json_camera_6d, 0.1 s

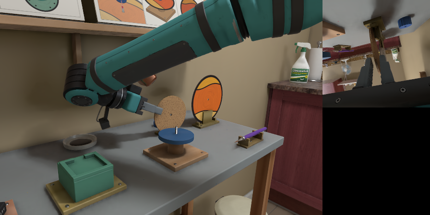R -16 6 674, 77 27 59, -54 -22 81, 15. Camera 265, 2 -97 -25
{"arm": {"position": [-0.016, 0.006, 0.674], "rotation": [-0.346, 0.938, 0.026, -0.543, -0.223, 0.810], "gripper": 0.015}}

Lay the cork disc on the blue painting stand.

{"arm": {"position": [-0.016, 0.006, 0.674], "rotation": [-0.352, 0.936, 0.022, -0.543, -0.223, 0.810], "gripper": 0.000}}
